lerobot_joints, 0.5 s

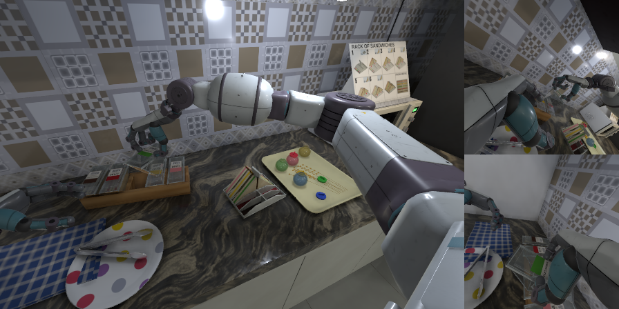R joints 106 49 -82 96 94 -52 8, 777 -111 226, -7 21 -97, 75 65 9, 26, tips 24 26 134, 25 89 135, 9 55 80. L joints 42 38 -13 113 91 -56 42, 655 106 230, -19 -93 -31, -98 20 0, 82, tips 21 -7 153, 30 -109 155, 5 -109 155. Torso joints 499. Base. Head -34 35. Camera 176 -50 594, 68 -46 -57, -56 -83 0
{"right_j1.pos": 105.5, "right_j2.pos": 48.7, "right_j3.pos": -81.7, "right_j4.pos": 96.3, "right_j5.pos": 93.7, "right_j6.pos": -51.9, "right_j7.pos": 8.0, "right_grip.pos": 22, "right_thumb_x.pos": 24.5, "right_thumb_y.pos": 25.7, "right_thumb_z.pos": 133.8, "right_index_x.pos": 24.8, "right_index_y.pos": 89.5, "right_index_z.pos": 134.6, "right_middle_x.pos": 9.1, "right_middle_y.pos": 55.2, "right_middle_z.pos": 79.5, "left_j1.pos": 42.1, "left_j2.pos": 38.4, "left_j3.pos": -12.7, "left_j4.pos": 113.3, "left_j5.pos": 91.1, "left_j6.pos": -55.9, "left_j7.pos": 41.7, "left_grip.pos": 69, "left_thumb_x.pos": 21.5, "left_thumb_y.pos": -6.6, "left_thumb_z.pos": 153.5, "left_index_x.pos": 30.1, "left_index_y.pos": -109.4, "left_index_z.pos": 154.8, "left_middle_x.pos": 5.4, "left_middle_y.pos": -109.3, "left_middle_z.pos": 154.8, "t1.pos": 498.9, "forward.pos": 0.0, "left.pos": 0.0, "turn_left.pos": 0.0, "pan.pos": -34.3, "tilt.pos": 34.8}

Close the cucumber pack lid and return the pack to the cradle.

{"right_j1.pos": 105.5, "right_j2.pos": 34.7, "right_j3.pos": -80.2, "right_j4.pos": 76.6, "right_j5.pos": 102.2, "right_j6.pos": -61.0, "right_j7.pos": -22.7, "right_grip.pos": 10, "right_thumb_x.pos": 26.0, "right_thumb_y.pos": 46.3, "right_thumb_z.pos": 126.2, "right_index_x.pos": 28.0, "right_index_y.pos": 69.6, "right_index_z.pos": 127.0, "right_middle_x.pos": 9.1, "right_middle_y.pos": 55.2, "right_middle_z.pos": 79.5, "left_j1.pos": 41.7, "left_j2.pos": 38.4, "left_j3.pos": -12.8, "left_j4.pos": 113.1, "left_j5.pos": 91.2, "left_j6.pos": -55.9, "left_j7.pos": 41.4, "left_grip.pos": 69, "left_thumb_x.pos": 21.5, "left_thumb_y.pos": -6.7, "left_thumb_z.pos": 153.5, "left_index_x.pos": 30.0, "left_index_y.pos": -109.9, "left_index_z.pos": 154.8, "left_middle_x.pos": 5.4, "left_middle_y.pos": -109.9, "left_middle_z.pos": 154.8, "t1.pos": 500.7, "forward.pos": -0.1, "left.pos": 0.0, "turn_left.pos": 0.0, "pan.pos": -34.3, "tilt.pos": 34.8}
